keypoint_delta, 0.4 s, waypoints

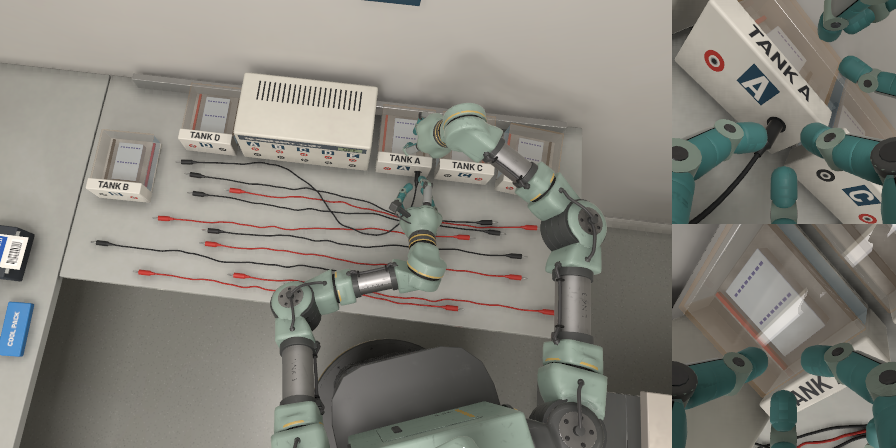R 191 1119 490, -23 93 30, 8 32 -94, 26, tips 0 -20 146, 19 10 147, -18 10 146. L 195 1165 390, 5 41 91, 25 -89 38, 26, tips 0 21 147, 18 -11 147, -18 -11 146. Base. Camera 1242, 0 97 25, 100 0 0

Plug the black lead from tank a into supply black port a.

R468451495490479529497495527t500500500i500500500m500500500 L364465467502496502499504499t500500500i501500499m499500500 B500500500
